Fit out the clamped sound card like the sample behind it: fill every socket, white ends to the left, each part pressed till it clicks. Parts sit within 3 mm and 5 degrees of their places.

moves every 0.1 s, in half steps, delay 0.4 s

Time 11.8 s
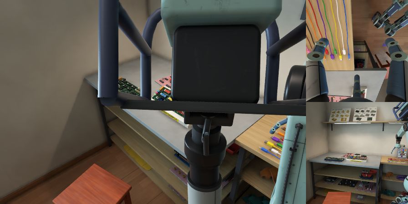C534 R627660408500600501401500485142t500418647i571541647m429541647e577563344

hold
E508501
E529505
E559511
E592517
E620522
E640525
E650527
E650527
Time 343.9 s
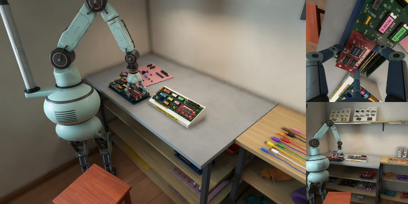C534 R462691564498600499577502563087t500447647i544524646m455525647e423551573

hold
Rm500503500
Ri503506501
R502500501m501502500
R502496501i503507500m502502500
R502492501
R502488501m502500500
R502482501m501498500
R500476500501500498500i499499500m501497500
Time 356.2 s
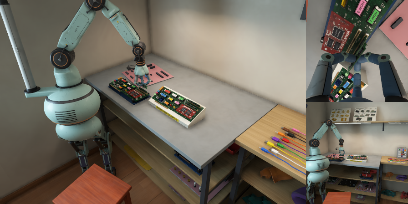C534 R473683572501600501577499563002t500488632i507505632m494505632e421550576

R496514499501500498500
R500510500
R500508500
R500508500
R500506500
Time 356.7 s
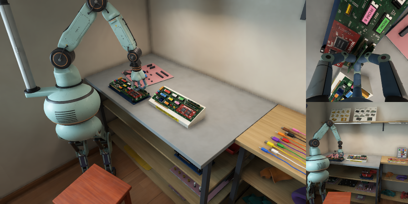C534 R468690571504600503577496563002t500488632i507505632m494505632e423552575

hold
hold
Rt500502499i498498499m502498499
Rt500500501i499500500m501500500
R500500500t500498500i502501500m498501500
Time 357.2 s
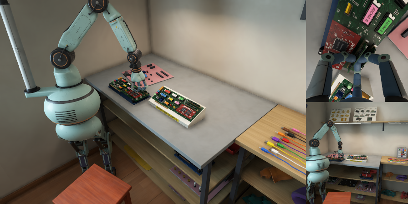C534 R468692571504600503577495563002t500488632i507504632m494504632e424553575

Rt500496500i504502500m496502500
hold
Rt500497500
hold
Ri502501500
Rt500498501m499501500
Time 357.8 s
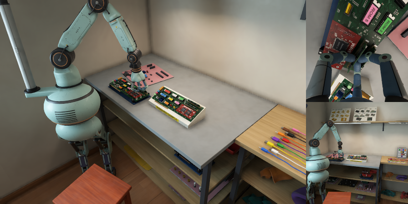C534 R468692571504600503577495563007t500486632i509505632m492505632e424553575

Ri501502500m498502500
hold
hold
Rm499501501
Ri501501501
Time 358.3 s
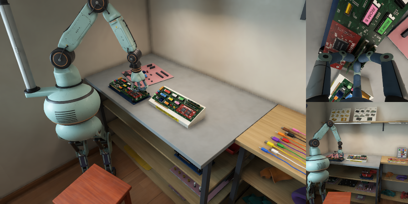C534 R468692571504600503577495563010t500484632i511506632m491506631e424553575

R502500501
R502498501m500501501
R500492500t500499501
R500486500498500503500t500502500
R498486499496500505500i501500500m499500500
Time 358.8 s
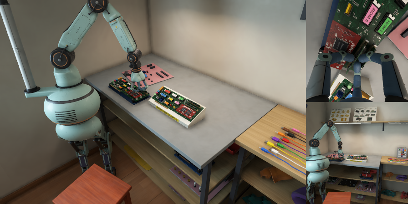C534 R468692571504600503577495563012t500484632i511507632m489507631e424553575

R495490494496500505500m498500500
R493496492496500505500
hold
hold
hold
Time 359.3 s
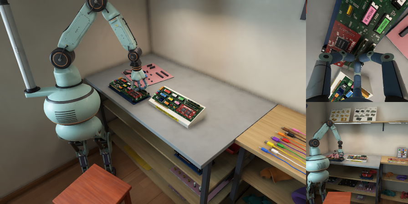C534 R468689570502600501577498563012t500485633i512507632m489508632e423551575

Rt500505500i496498500m504497500
hold
Rt500505500i496498500
Rt500505500i496497500m504498500
R499500502t500505500i496497500m504498500
Rt500505500i496497500m504498500
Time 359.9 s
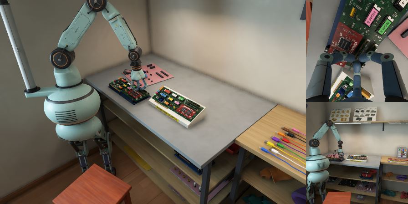C534 R467689570500600500577500563009t500488633i511506632m489506632e423551575

Rt500501499i498499499m502499499
Rt500503498i496497497m504497497
Rt500504498i495497497
Rt500504498i495497497
hold
R500502500
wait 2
R500502500
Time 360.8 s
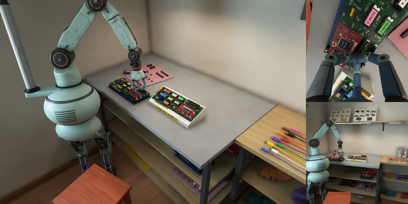C534 R467689570500600500577500563000t500493634i507504634m493504633e423551576

R500504500
R500510500
R500518500
R500526500
R501532498i496498498
R501536498i496499499m504499500
Rt500503499
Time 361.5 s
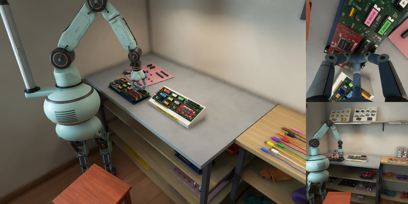C534 R467689570500600500577500563000t500493633i506503633m493503632e423552576

Rt500511494i486493491m514493492
Rt500520486i476487478m524487480
Rt500524480i472484469m528484471
R500534500
R500536500
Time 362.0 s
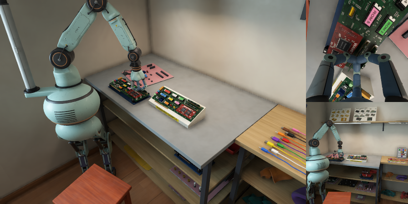C534 R467690570502600500577499563000t500493631i506503630m493503629e424552576

R500538500
R500540500
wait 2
R500530500t500521483i475485473m526485475
R500520500t500508493i488492488m513492489
R500512500t500492500i505502499m496502500
R500500500t500486502i512507502m489506503
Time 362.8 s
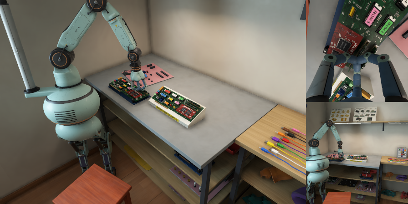C534 R467690570502600500577499563000t500494631i506504630m493504629e424552576

R500486500t500488503m487508504
R500470500i508505503m488507505
R503458500m496502501
R508456499m501500500
R518468499m502499500
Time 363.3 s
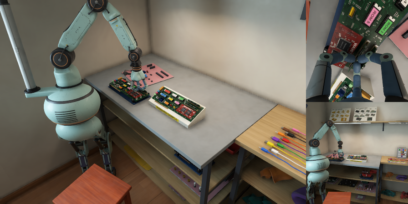C534 R467689570500600500577500563013t500484632i512507631m488507630e423552576

R524484498
R518494499
hold
hold
R500500500
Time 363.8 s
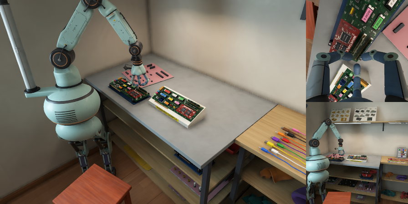C534 R470680570500600500577500563024t500480633i517510633m482510633e418547575

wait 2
Rt500505500i496498500m505497500
hold
Rt500505500i496497500m505497500
Rt500504500i496497500m505497500
Rt500504500i496497500m505497500
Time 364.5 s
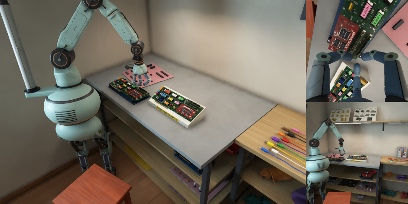C534 R472679570500600500577500563023t500480633i517510633m483510633e419548575

Rt500504500i495498500m505497500
Rt500505500i495498500m505497500
Rt500505500i495498500m505497500
Rt500505500i495497500m504498499
R497502498t500502498i498498498m503498497
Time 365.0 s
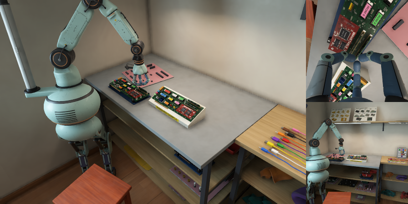C534 R472679570500600500577500563007t500488633i511506633m491505633e419548575

R494502498t500503498i496497497m505497496
R492506497m506497496
R490514497i495498497
R490522497
R491526496500498500500t500503498
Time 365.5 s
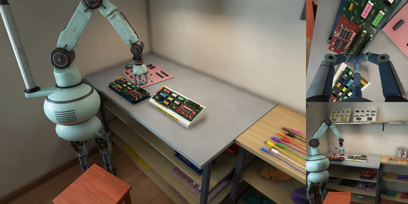C534 R471680569500600500577500563000t500492633i507504634m494504634e419548575

R491528496
R492526497
R496520499
R498516499
R500510500
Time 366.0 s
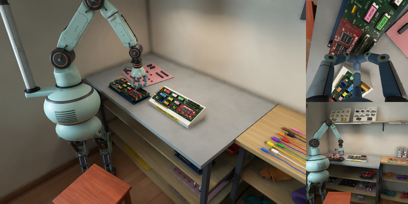C534 R469685568500600500577500564000t500492633i507504633m494504634e420549574

R500506500m505497497
R500506500
R500508500i496498497m504498497
Rt500502498
hold
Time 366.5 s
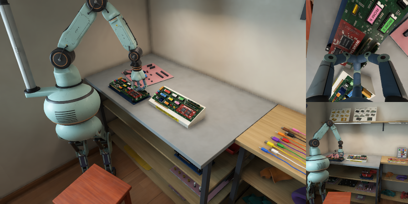C534 R468689568500600500577500564000t500492633i507504633m494503634e423551575

hold
hold
R499506502i496498498m504499498
R498506503
R496506505t500502499
